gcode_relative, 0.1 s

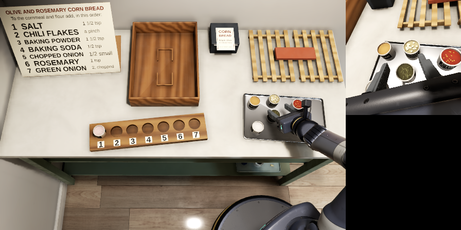R 474 -221 87, 74 -18 -65, -25 -97 -1, 62. Base. Camera 319 375 1202, 31 -21 -93, -57 -82 0

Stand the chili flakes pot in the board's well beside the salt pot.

G91 G1 X-11.7 Y-20.6 Z-0.7 A-0.1 B0.1 C-3.4 S61.8
